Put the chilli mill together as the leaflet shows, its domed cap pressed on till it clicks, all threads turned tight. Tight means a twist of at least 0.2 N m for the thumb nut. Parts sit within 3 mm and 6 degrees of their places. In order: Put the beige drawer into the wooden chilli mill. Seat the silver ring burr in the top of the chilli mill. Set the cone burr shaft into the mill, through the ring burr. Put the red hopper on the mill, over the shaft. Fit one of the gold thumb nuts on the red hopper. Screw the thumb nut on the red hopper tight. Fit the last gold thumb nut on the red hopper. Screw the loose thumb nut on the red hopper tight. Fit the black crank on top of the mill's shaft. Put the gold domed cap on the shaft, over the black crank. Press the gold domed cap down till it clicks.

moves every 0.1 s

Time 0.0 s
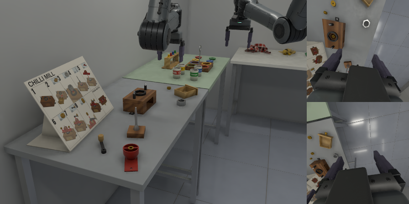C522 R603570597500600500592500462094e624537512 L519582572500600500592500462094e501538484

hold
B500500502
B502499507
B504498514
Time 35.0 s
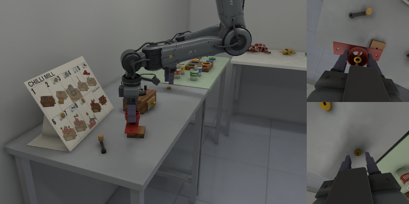C522 R522635650500600500462500592045e597546617 L480614490500600499502501600058e569543492

L501481563501507500500
L501481563501507500500
L501481562500507500500
L500480562500507500500
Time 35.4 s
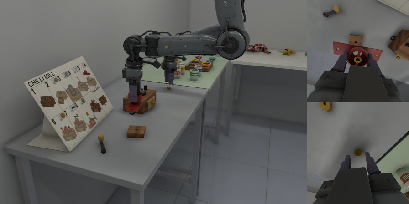C522 R522635650500600500462500592045e597546617 L481606517499600499513501599058e563544480

L500481562501507500500e469506503
L501481563501507500500
L501481562500507500500
L500480562500507500500
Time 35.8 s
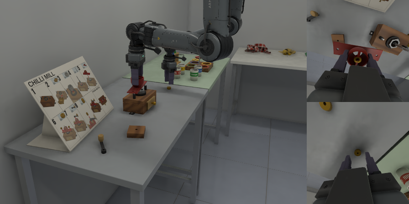C522 R522635650500600500462500592045e597546617 L482597544499600499523501597058e548546483

L500480563500507499500
L500481563501507499500
L500485561501507500500
L501491557500507500500
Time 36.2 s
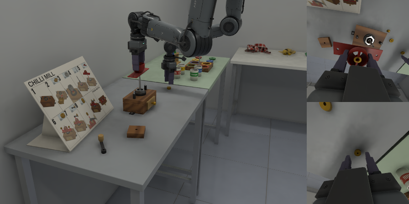C522 R522635650500600500462500592045e597546617 L482590568500600500532500595058e535546499

L501502540500505500500
L500513521
L501520507
L500520502
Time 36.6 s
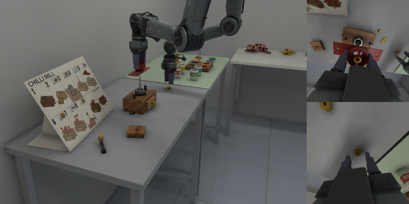C522 R522635650500600500462500592045e597546617 L482594583500600499538500593058e531544508

L499520500
L500519499
L500511499
L500503499
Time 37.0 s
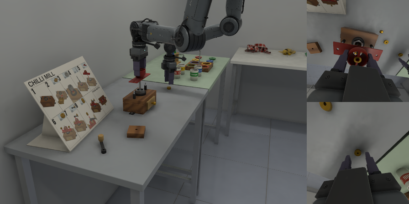C522 R522635650500600500462500592045e597546617 L483602583500600500538500593058e532545508

hold
hold
hold
L500501500
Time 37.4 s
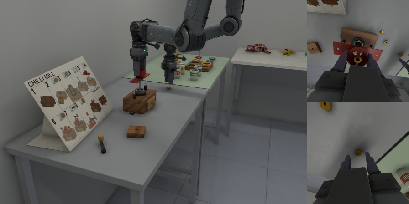C522 R522635650500600500462500592045e597546617 L482602583500600500538500593058e532545508

L500502500500500501500
L500503500
L499504500
L500505500
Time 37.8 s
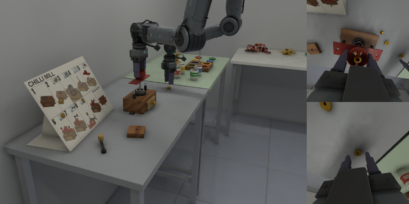C522 R522635650500600500462500592045e597546617 L482604583499600500538501593058e532545508

L500505500
L500505500
L500505501
L500505500
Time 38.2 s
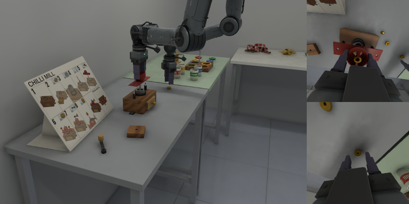C522 R522635650500600500462500592045e597546617 L482606583499600500538500593058e532545508

L500505500
L500505500
L499504500
L499504500
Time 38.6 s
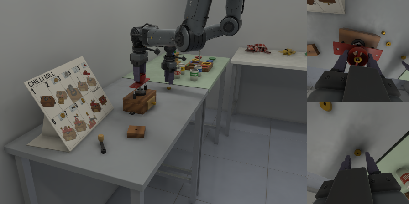C522 R522635650500600500462500592045e597546617 L482608583499600500538500593058e533544509

L500505500
L500505500
L500505500
L500505500
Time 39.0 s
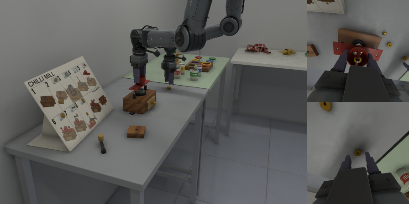C522 R522635650500600500462500592045e597546617 L482611583499600500538501593058e533544509

L500505500
L500505500
L500505500
L500505500
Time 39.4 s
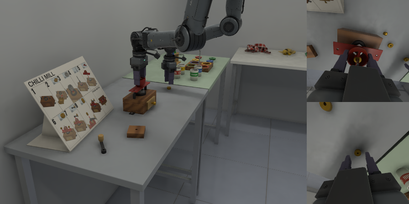C522 R522635650500600500462500592045e597546617 L482613583499600500538500593058e533544510

L500505500
L500505500
L500504501
L500504500
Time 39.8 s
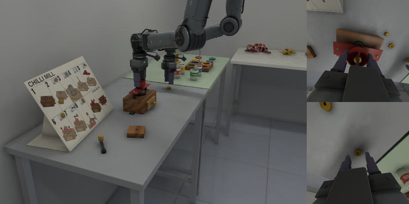C522 R522635650500600500462500592045e597546617 L482616583499600500538500593058e533544510

L500505500
hold
L500499500
hold
hold
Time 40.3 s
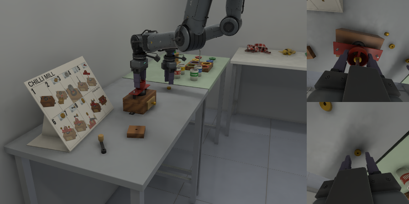C522 R522635650500600500462500592045e597546617 L482617583499600500538500593058e533544510

hold
hold
hold
L500500500500500500514
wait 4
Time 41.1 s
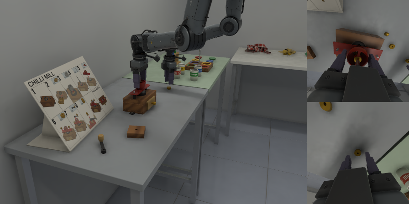C522 R522635650500600500462500592045e597546617 L482617583499600500538500593067e533544510

L500500500
hold
R500508500 L500490500
R501518500 L500476500500500500462
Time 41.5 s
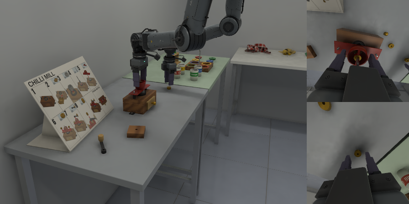C522 R522638650500600500462500592045e597546617 L482613583499600500538500593072e533544510

R501522500 L499462497500501500500
R500521500500500500460 L498451493500502500500
R500514500500500500460 L492461477500506499500
R500505500500500500460 L486484457499511499500
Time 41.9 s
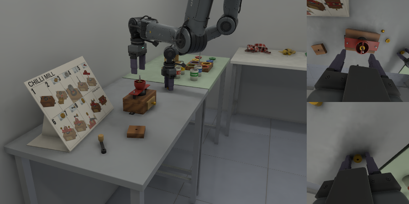C522 R522645650500600500462500592043e594545620 L480596576500600500544500590072e533545505

L483505444499513500500
R501500499500500500464 L482516443500514500500
L482520444500514500500
L483521445499513500500
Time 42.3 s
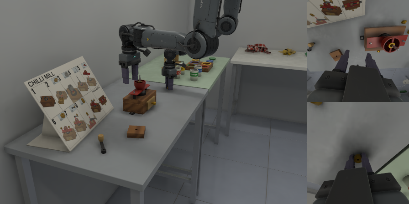C522 R523645650500600500462500592024e594545620 L472603551500600500562500579045e541547494

L483521445499513500500
L482521444500513500500
L483521444500514500500
L483520445500514500500
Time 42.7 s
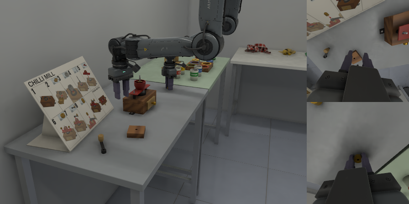C522 R523645650500600500462500592024e594545620 L465611530500600500575500566034e546547491

L482520445500513501500
L482521445500513501500
L483521445499514500500
L483520445499513500500
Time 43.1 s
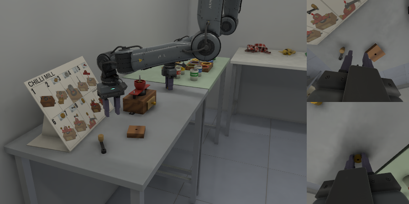C522 R523645650500600500462500592024e594545620 L458621505500600500587500549034e543547488

L482520447500513500500
L484522449500512500500
L488521461500509501500
L493518476500506501500
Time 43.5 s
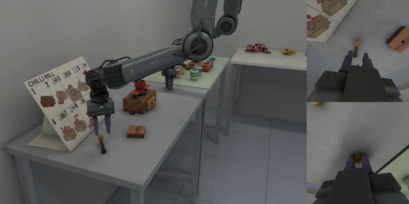C522 R522645650500600500462500592024e594545620 L451630484500600500594500533034e535546480

L497512490
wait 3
L500500500
hold
hold
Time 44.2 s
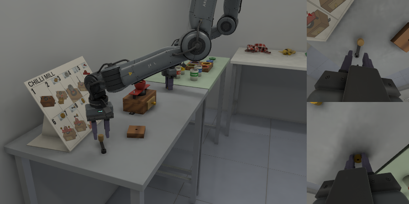C522 R523645650500600500462500592024e594545620 L450633482500600500595500531034e533545478

R499500500e501498510
Re501496519
R500500501e500494522
Re499493521
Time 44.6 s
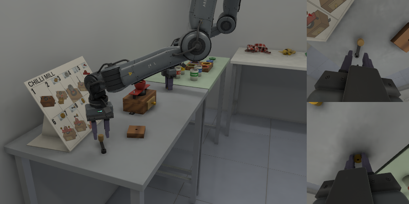C522 R522645650500600501462500592024e594544627 L450633482500600500595500531034e533545478

Re497493521
Re496492522
Re495491522
Re495491521
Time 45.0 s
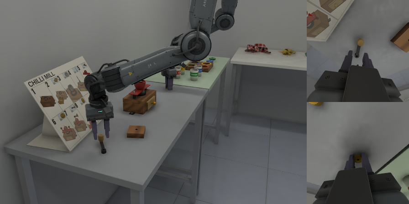C522 R522645650500600500462500592024e592540636 L450633482500600500595500531034e533545478

Re494490520
Re493489520
Re492489519
Re491489518
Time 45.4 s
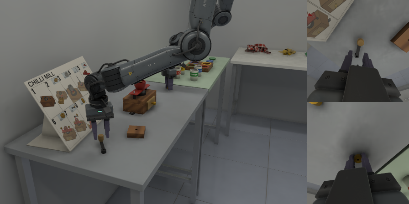C522 R522645650500600500462500592024e589536645 L450633482500600500595500531034e533545478

Re490489517
Re490488516
Re489488515
Re488488514
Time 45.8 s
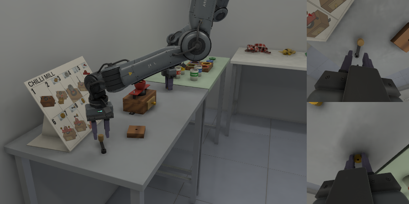C522 R522645650500600500462500592024e584531652 L450633482500600500595500531034e533545478

Re488488513
Re487487513
Re487487512
R500500499e486488510
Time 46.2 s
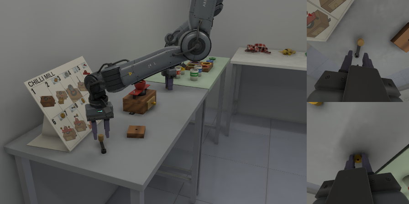C522 R522645650500600500462500592024e579526658 L450633482500600500595500531034e533545478

Re486488509
Re486487508
R500499500e486487507
R500489500e494486511
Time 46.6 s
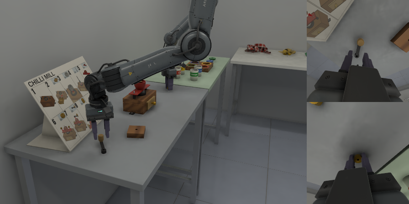C522 R523645650500600500462500592024e572520661 L450633482500600500595500531034e533545478

R500474500e505484517
R498459496500496500500e509479521
R493449490500491500500
R485452476500480500500
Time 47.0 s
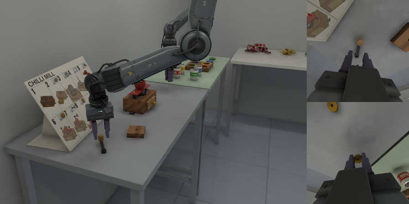C522 R521629648500600500456500590024e575512670 L450633482500600500595500531034e533545478

R478461462500469500500
R473471452500461499500
R470476449500458499500
R469478448500458500500e455495481
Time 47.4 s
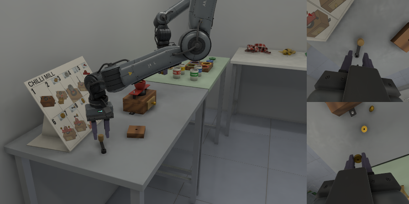C522 R510614629500600500416500554024e563509667 L450633481500600500595500531034e533545478

R471478449500458500500
R471478449500458500500e453489474
R471479449500458500500e452486469
R471479450500458500500
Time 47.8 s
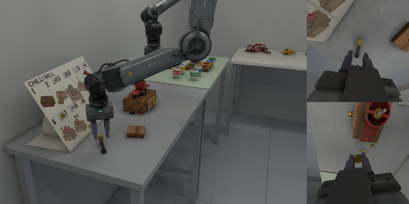C522 R497605606499600500400499492024e542504656 L450633482500600500595500531034e533545478

R471478449500458500500
R471479449500458500500
R470480449500457500500
R471490450500458500500
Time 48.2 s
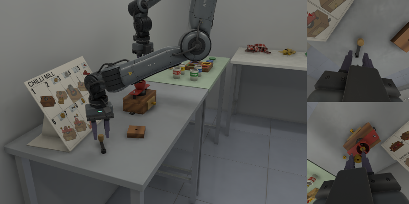C522 R485596584500600500426500433024e525498637 L450633482500600500595500531034e533545478

R473505452500461500500
R481527466500472500500
R490545483500485501500
R498545495
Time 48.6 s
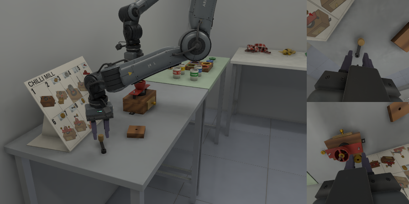C522 R476606569500600500461500408024e519500615 L450633481500600500595500531034e533545478

R500533499500499501500
R500518501
hold
R500501501
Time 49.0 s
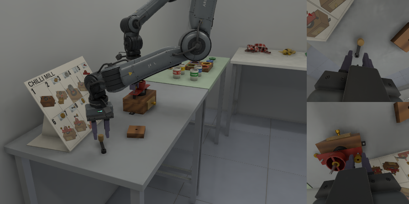C522 R476615568499600500462500408024e521504610 L450633481500600500595500531034e533545478

hold
hold
R500501500
R499502500
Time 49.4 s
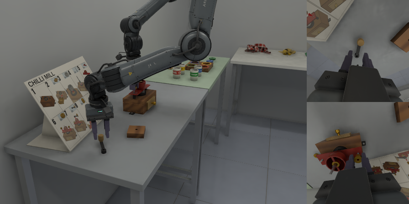C522 R476615568499600500462500408024e521505610 L450633482500600500595500531034e533545478

R499503500
R499503500
R500504500
R500505500
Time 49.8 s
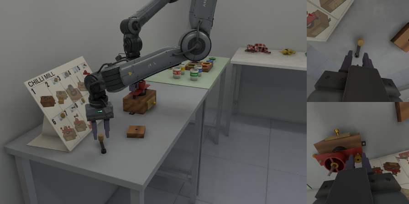C522 R475617568499600500462500408024e522505608 L450633482500600500595500531034e533545478

R500505500
R500504500
R500505501
R500505500
